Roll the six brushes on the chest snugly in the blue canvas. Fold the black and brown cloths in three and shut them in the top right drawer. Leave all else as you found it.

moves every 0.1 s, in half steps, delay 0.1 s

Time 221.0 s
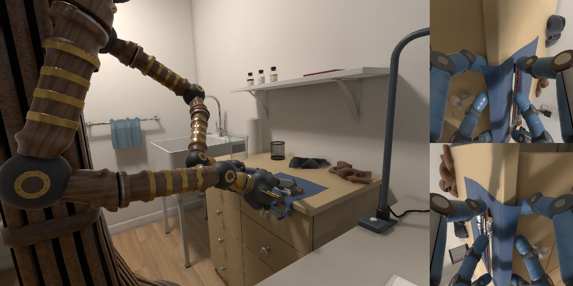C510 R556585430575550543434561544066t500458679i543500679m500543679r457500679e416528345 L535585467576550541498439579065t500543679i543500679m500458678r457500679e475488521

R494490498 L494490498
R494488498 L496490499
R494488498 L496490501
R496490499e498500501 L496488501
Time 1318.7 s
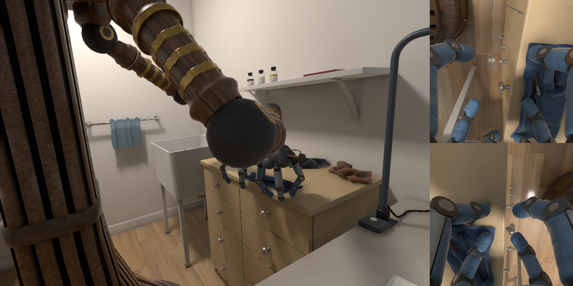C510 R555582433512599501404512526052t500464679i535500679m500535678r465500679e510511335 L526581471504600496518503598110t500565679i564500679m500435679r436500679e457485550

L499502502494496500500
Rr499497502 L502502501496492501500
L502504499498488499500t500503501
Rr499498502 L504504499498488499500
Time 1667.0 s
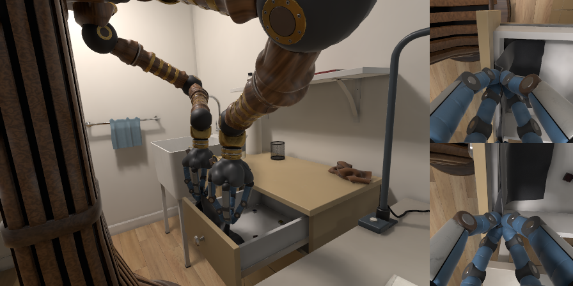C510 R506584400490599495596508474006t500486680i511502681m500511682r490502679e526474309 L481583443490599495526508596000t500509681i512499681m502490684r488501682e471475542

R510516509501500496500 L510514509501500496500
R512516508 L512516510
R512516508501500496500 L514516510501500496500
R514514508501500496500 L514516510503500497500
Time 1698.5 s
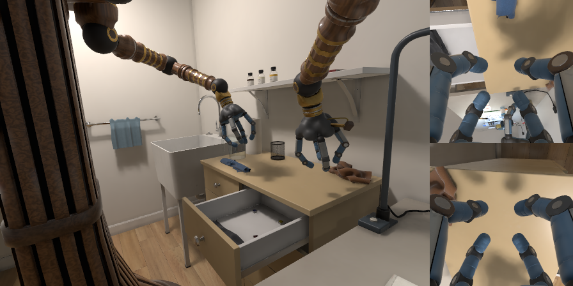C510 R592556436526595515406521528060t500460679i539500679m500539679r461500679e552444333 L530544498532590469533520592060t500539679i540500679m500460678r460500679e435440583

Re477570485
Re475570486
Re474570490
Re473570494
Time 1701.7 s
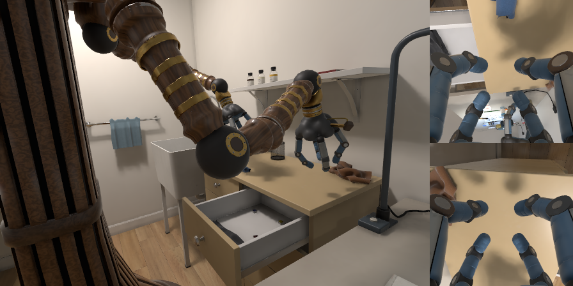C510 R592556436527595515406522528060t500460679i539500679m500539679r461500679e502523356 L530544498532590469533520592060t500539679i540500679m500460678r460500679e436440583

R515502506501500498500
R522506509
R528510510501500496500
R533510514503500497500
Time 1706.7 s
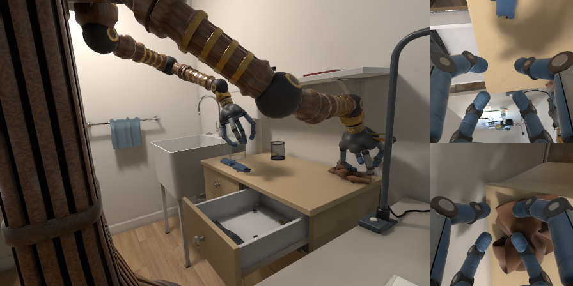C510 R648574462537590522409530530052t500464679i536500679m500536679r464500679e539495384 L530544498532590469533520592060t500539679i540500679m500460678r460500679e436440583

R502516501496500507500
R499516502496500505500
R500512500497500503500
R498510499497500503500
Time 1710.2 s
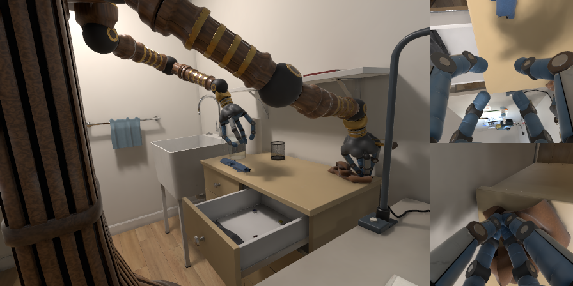C510 R649579463533593519408527528000t500491682i511501684m500510684r490500684e541491391 L530544498532590469533520592060t500539679i540500679m500460678r460500679e435440583

Rt500516490
hold
Ri475500487
R496498499
R496500499
hold
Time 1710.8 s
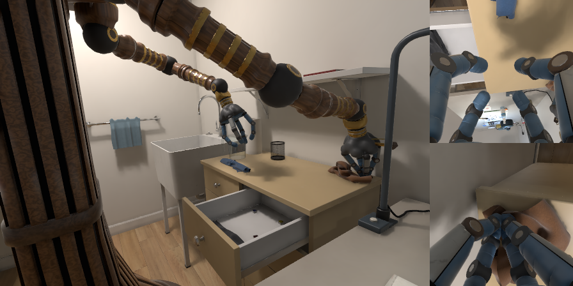C510 R649579463533593519408527528000t500491681i510500684m500510684r489500684e541491391 L530544498532590469533520592060t500539679i540500679m500460678r460500679e435440583

hold
hold
R496500499
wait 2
R499502498
hold
R496502499
hold
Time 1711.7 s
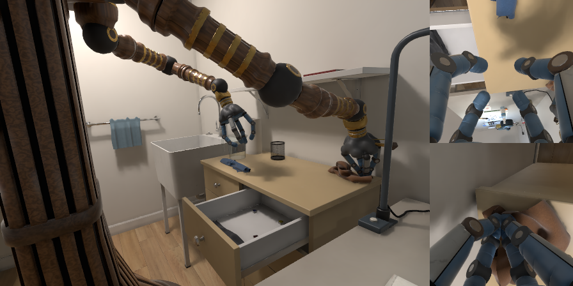C510 R649579463533593519408527528000t500491682i510500684m499509683r489499684e541491391 L530544498532590469533520592060t500539679i540500679m500460678r460500679e436440583

hold
R496504499
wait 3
R495500496
R491494495503500497500
R487486494504500493500
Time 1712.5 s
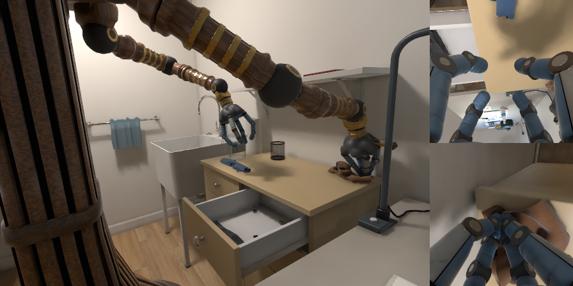C510 R648579463534592520408528529000t500491681i510500684m499510684r489500684e540492389 L530544498532590469533520592060t500539679i540500679m500460678r460500679e436440583

R483480493504500493500
R483476493504500493500
R483478495505500491500r526500487
R485478495505500491500
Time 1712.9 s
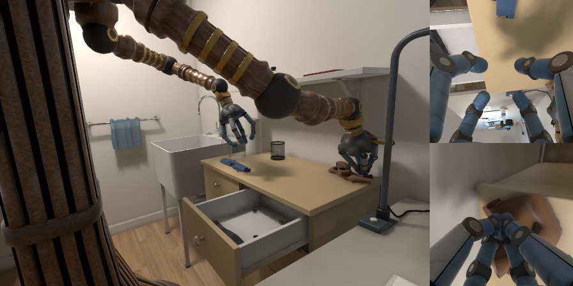C510 R645574461540589522410533530000t500491681i510500684m499510684r489500684e536499381 L530544498532590469533520592060t500539679i540500679m500460678r460500679e435440583

R485480495504500493500
R487482494504500495500t500504497i494500497m501495496r507500496e493508481
R488488497503500497500i496500495m501496495r505500495
R494490498
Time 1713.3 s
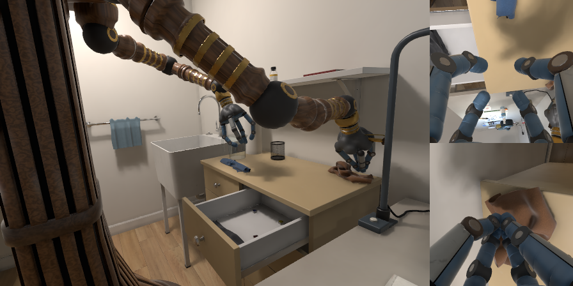C510 R643571461543587524412535531002t500489681i511500684m500511683r488500684e533503376 L530544498532590469533520592060t500539679i540500679m500460678r460500679e435440583

Rt500506497i494500494m500493495r507500494
Ri492499494m500492495r509500494
Rt500505497i491499495
Ri491500496r508500496
Ri491500495r509500495
Rt500505497i490500495m500491495
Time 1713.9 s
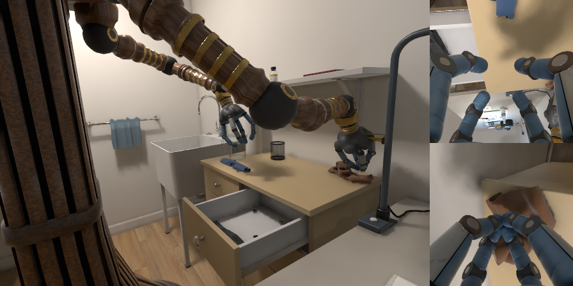C510 R643571461543587524412535531000t500491680i512501682m500511681r488501682e533503375 L530544498532590469533520592060t500539679i540500679m500460678r460500679e435440583

Rr510500495
hold
R497498497t500503497i492500495m501492495r508500495
R495498494500498500500t500492500i504500498m501504498r496500498
R494500492t500480501i523500501m501521500r481500498
R493500490499496502500t500473500i528500501m500526499r475501498
R489502486497494503500t500479499i521500498
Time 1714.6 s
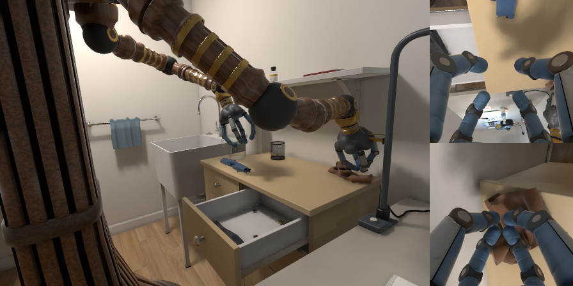C510 R642571459542587525411535529033t500473680i528501682m501526680r475501679e532503374 L530544498532590469533520592060t500539679i540500679m500460678r460500679e435440583

R490502485497494503500r487500500
R490502485496492505500i503499498m500504500
R488502484496490505500r498499500
R488504484496490505500i500499500r500499500
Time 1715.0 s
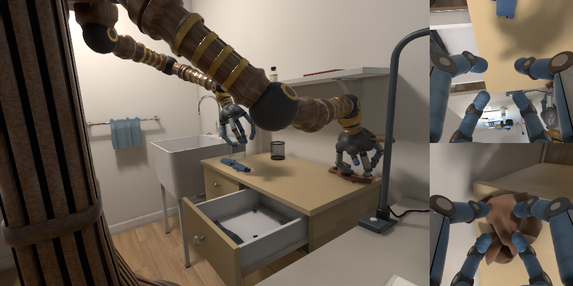C510 R640572455537589525408532522055t500462678i537500679m500537679r462501679e532503372 L530544498532590469533520592060t500539679i540500679m500460678r460500679e435440583

R489504486498492508500t500501500r501499500
R493504488496492507500
R495506490494492507500
R492508491494492507500
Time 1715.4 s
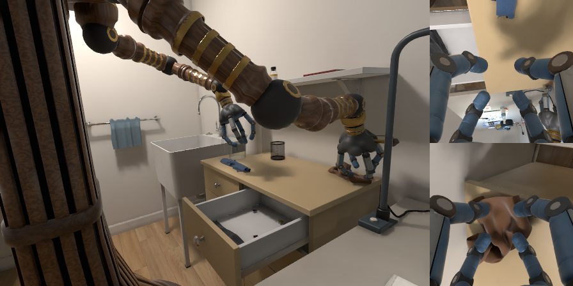C510 R639574453532592524405529516054t500463678i537500679m500537679r463500679e534501372 L530544498532590469533520592060t500539679i540500679m500460678r460500679e435440583

R492508493496494507500
R493508494493494508500
R495508494493492508500
R497508497494494507500
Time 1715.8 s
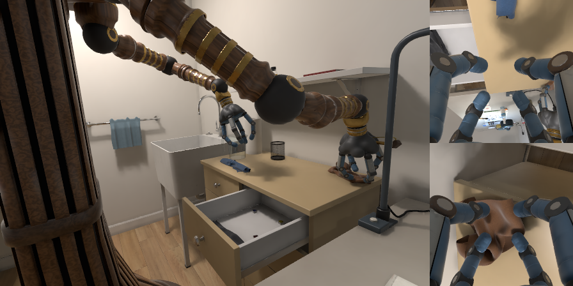C510 R638577452524595521403523509054t500463678i537500679m500537679r463500679e536498374 L530544498532590469533520592060t500539679i540500679m500460678r460500679e436440583

R497508497494494507500
R496506499493494508500
R498506499491496508500
R498506499491498508500
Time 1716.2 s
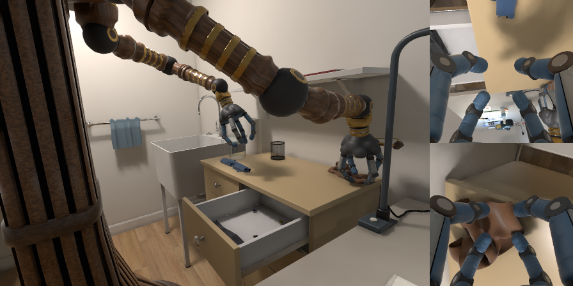C510 R637579452518597517402518504054t500463678i537500679m500537679r463500679e540494378 L530544498532590469533520592060t500539679i540500679m500460678r460500679e436440583

R498504499491498508500
R498504499493498508500
R498504499494498507500
R498502499494498505500
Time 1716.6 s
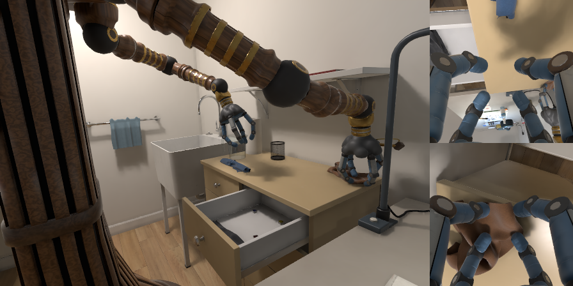C510 R637580451513598513401512502053t500463678i537500679m500536679r463500679e543489385 L530544498532590469533520592060t500539679i540500679m500460678r460500679e436440583

R496502501494500505500
R498502501494500505500
R498504499495498503500
hold
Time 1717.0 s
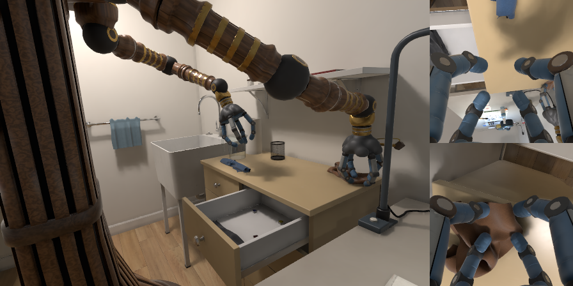C510 R637581452509599509400509501053t500463678i537500678m500535678r463500679e545486390 L530544498532590469533520592060t500539679i540500679m500460678r460500679e436440583

Ri500500501m501502501
R497502497500500500500m501503501
hold
R496502499
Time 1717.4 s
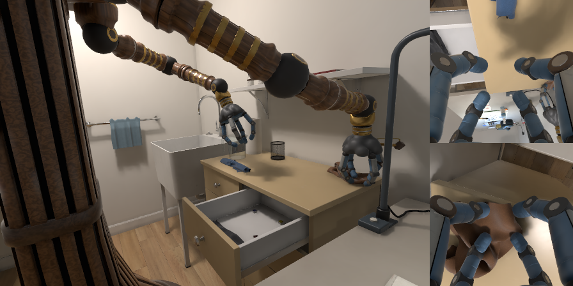C510 R637581452508599508400508501053t500463678i536500679m499536678r463500679e545485391 L530544498532590469533520592060t500539679i540500679m500460678r460500679e435440583

Rt500503500i496500500m501497500r504500500
Rt500504500i495500500r505500500
Rm501496500r505500500
Rt500504500i495500500m500497501r505500500
Rt500504500i496500500m500497501r505500500
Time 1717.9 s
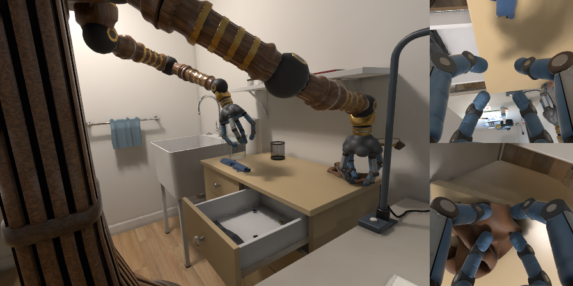C510 R637581451508599508400508501044t500468678i531500679m500531678r468500679e545485391 L530544498532590469533520592060t500539679i540500679m500460678r460500679e436440583

Rt500504501i496500501m500497501r505500500
Rt500504501i496500501m500496501r505500500
Rt500505500i495500500m500496501r505500500
Rt500506500i494500500m500495500r505500500
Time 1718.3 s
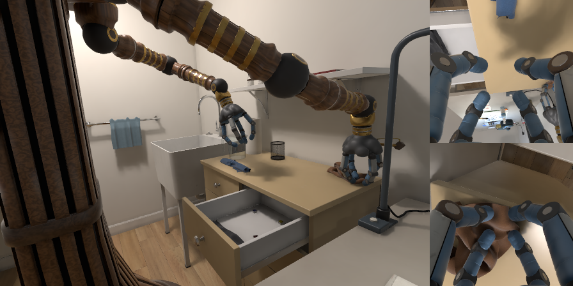C510 R637581451508599508400508501035t500472679i527500679m500527679r474500679e545485391 L530544498532590469533520592060t500539679i540500679m500460678r460500679e436440583

Rt500506500i494500500m500495500r506500500
Rt500505500i495500500m500495500r506500500
Rt500506500i495500500r506500500
Rt500506499i495500499m500495500r506500499
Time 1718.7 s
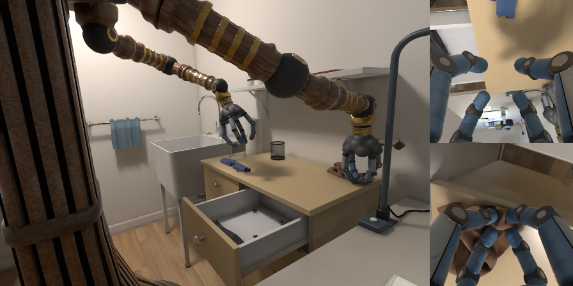C510 R637581452508599508400508501022t500479679i520500679m500521679r480500680e545485391 L530544498532590469533520592060t500539679i540500679m500460678r460500679e435440583

Rt500506499i495500499m500496500r507500499
Rt500506500i495500500m500495500r507500499
Rt500505500i495500500m500495500r507500499
Rt500501499i494499499m500494499r507500499
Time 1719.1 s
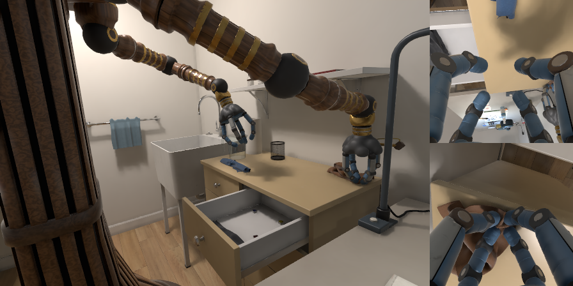C510 R637581452509599509400509501014t500484680i517501680m500518680r484500680e545485391 L530544498532590469533520592060t500539679i540500679m500460678r460500679e435440583

Ri492499499m500493499r508500499
Ri492499498m500498498r504500498
Rt500503498i496499498m500497498r505500497
Rt500508497i491500494m500491495r511500494
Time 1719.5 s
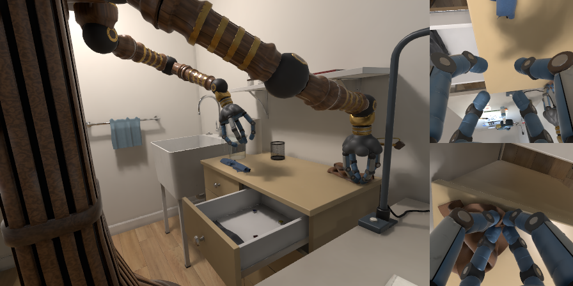C510 R637580452509599509400509501015t500483680i514501681m500517680r487500681e545485391 L530544498532590469533520592060t500539679i540500679m500460678r460500679e436440583

Rt500511495i485499491m500484492r517500491
Rt500514493i480499488m500480489r521500488
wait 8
R494504498
hold
hold
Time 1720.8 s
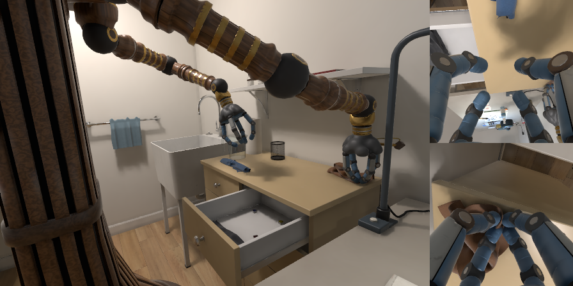C510 R637580452509599509400509501012t500484679i513501680m500516680r488500680e545485391 L530544498532590469533520592060t500539679i540500679m500460678r460500679e436440583

hold
hold
hold
R496506499
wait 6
R492502498501502498500
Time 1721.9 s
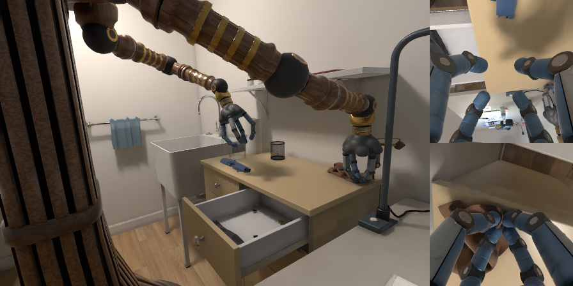C510 R638581452509599509400509501012t500484679i513501680m500516680r488500680e545485391 L530544498532590469533520592060t500539679i540500679m500460678r460500679e436440583

R491500495504502495500
R489496495506502493500
R483490493509504492500
R481486494512504489500
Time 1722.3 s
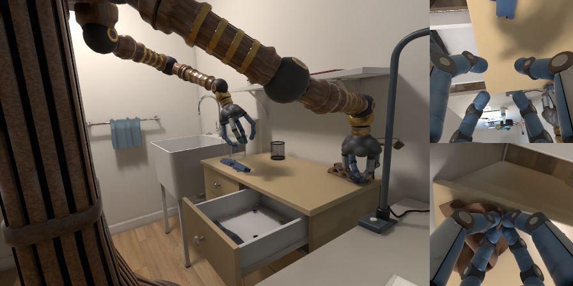C510 R636579451513598512401513503011t500485679i512501680m500515680r489501680e542491382 L530544498532590469533520592060t500539679i540500679m500460678r460500679e435440583

R478482496512504489500
R474478497509506490500
R472476496509506490500
R468476497509506490500
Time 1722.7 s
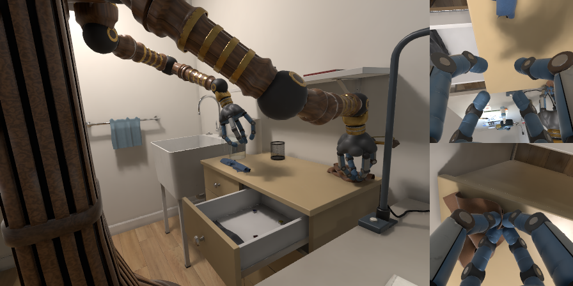C510 R631575451522596519403521508011t500485679i512501680m500515679r489501680e534501371 L530544498532590469533520592060t500539679i540500679m500460678r460500679e435440583

R466476496509506490500e466532465
R463476498509506490500
R466478496507506492500
R470482497506504493500
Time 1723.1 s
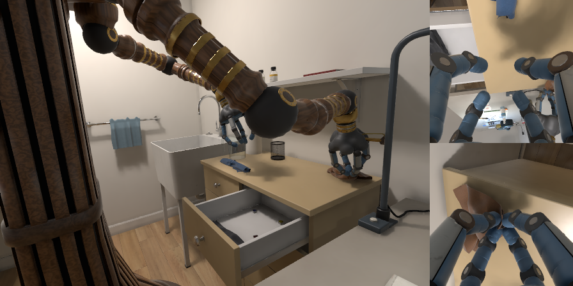C510 R625571450529593523405527514011t500485679i512501679m500515679r489501680e525509363 L530544498532590469533520592060t500539679i540500679m500460678r460500679e435440583

R477486500506504495500
R487492500
R496496499500500500500
hold
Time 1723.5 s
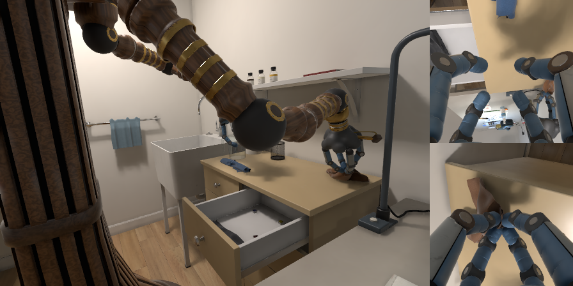C510 R622568450533591525406529517011t500485679i512501679m499515679r489501680e522511362 L530544498532590469533520592060t500539679i540500679m500460678r460500679e436440583

hold
hold
hold
R492496498t500513493m501480489r520499488 Lt500506500i505500500m500495500r495500500
R486494498i481499488m501480488 L499498498498500499500t500511500i511500500m500489500r489500500
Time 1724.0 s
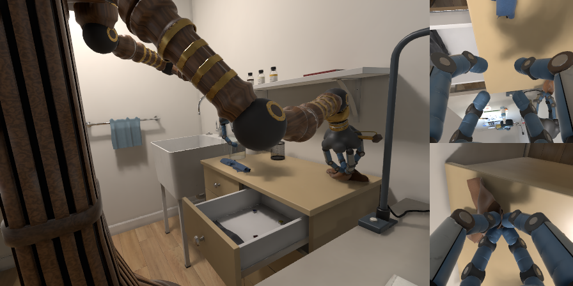C510 R622568450532591525406529516011t500485679i512501679m499515679r489501680e522512361 L530544498532590469533520592060t500540679i540500679m500460678r460500679e436440583

R484494497r520499487 L499498498496500499500t500516500i515500500m500485500r484500500
R482494497500502500500t500513492 L499498498497500497500t500515500i515500500m500485500r484500500
R478490498 L501496498495500496500
R476490495 L501496496494500498500r495500500
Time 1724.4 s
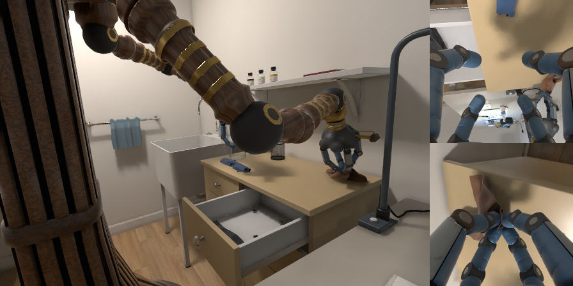C510 R618567449532591525406529517011t500485679i512501679m499515679r489501680e519514360 L531543498533588467533522592096t500559679i557500679m500443679r442500679e434441584

R474488495500502500500 L501496496494500498500
R472488496 L499498496492500498500i501500500
R468486495500502500500 L499496496491500495500e493504502
R466484494 L501496496491502495500
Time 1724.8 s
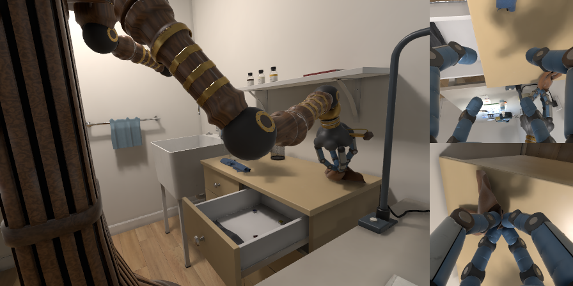C510 R613565448533591525406529518011t500485679i512501679m499515679r489500680e514517359 L531543497535586463533526591099t500560679i559500679m500441679r441500679e432442584

R464482496500502500500 L502496494490502497500
R466480496500504500500 L502496494490500497500
R462480495 L501496496491500495500
R462478495500502500500 L501496496491502495500
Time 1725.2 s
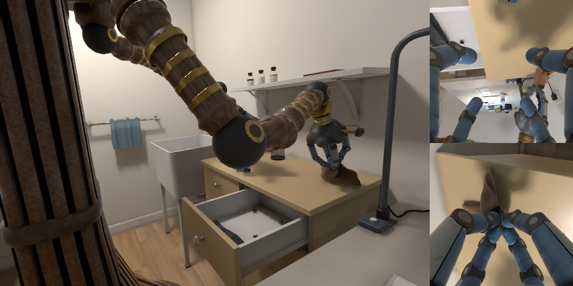C510 R604560447534591524407529521011t500485679i512500679m499515679r489500680e509520358 L532542496537582456535532588099t500560679i559500679m500441679r441500679e429444585

R464476496500502500500 L502496494491502495500
R466476496500504500500 L502496494492500498500
R466474496 L501496496492500498500
R466474496500502500500 L502496494491502495500
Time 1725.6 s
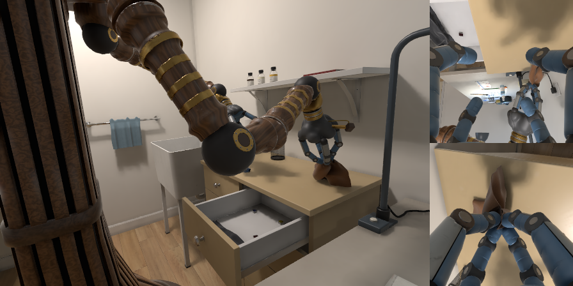C510 R598556446535591524407530523011t500485679i512500679m499515679r489501680e504523357 L533541495538579451536536586099t500560679i559500679m500441679r441500679e427447585

R468474497498502499500 L500496494491502495500
R467472499498502501500 L500496494490500497500
R469470499499502504500 L501498496490500497500
R471468498499504504500 L502498494491500495500
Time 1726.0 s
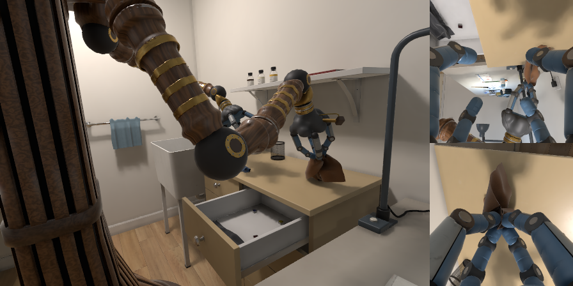C510 R591550446535591523408530524011t500485679i512500679m499515679r489501680e501524357 L534541494540574445538541583099t500560679i559500679m500441679r441500679e423453585

R471466498 L502496492491500495500
R469466499499502502500 L502494494490502497500
R469464499499502502500 L502496494490502497500
R473464500498502501500 L502496494491500495500
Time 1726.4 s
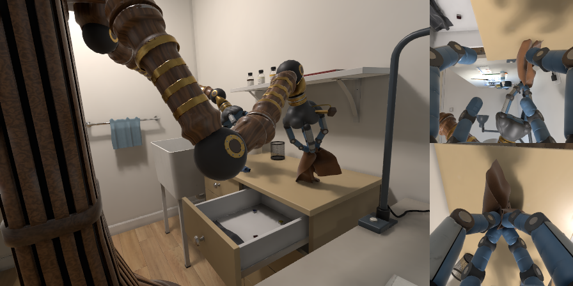C510 R584542446534591522408529526011t500485679i512500679m499515679r489501680e501525358 L535540492541568439540546579099t500560679i559500679m500441679r441500679e420459585

R475464499497502503500 L502498494491500495500
R475462499499502504500 L502496494490500497500e490528493
R475460501499502502500 L502496494492500498500
R477460501499502502500 L501496496493502496500
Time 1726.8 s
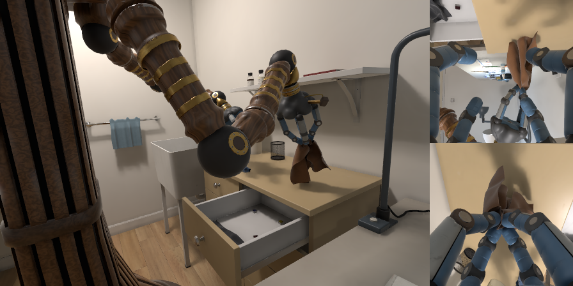C510 R579533446533592520408528527011t500485679i512500679m499515679r489501679e504523359 L536539491543563435541550576099t500560679i559500679m500441679r441500679e417464584

R479462500499504502500 L501498496493502496500
R481462501 L501498496494500498500
R482460503497500503500 L500498494496500499500
R485460502496500505500 L499498496496500499500
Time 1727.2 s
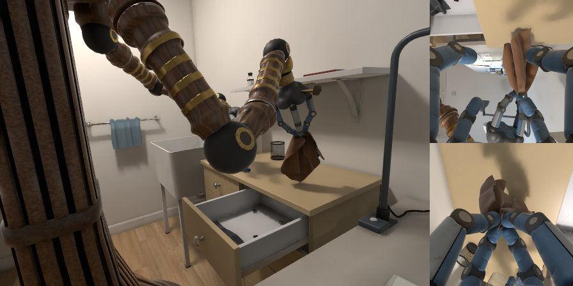C510 R574525446533593518408527529011t500485679i512500679m499515679r489501679e509520360 L536539490543559432543553573099t500560679i559500679m500441679r441500679e415469582

R485460502496500505500e546468501 L501498498496500499500
R485460502498500506500e563450477 L501498498496500499500
R487460500498500506500e575436466 L499498498
R490460499498500506500e572432467
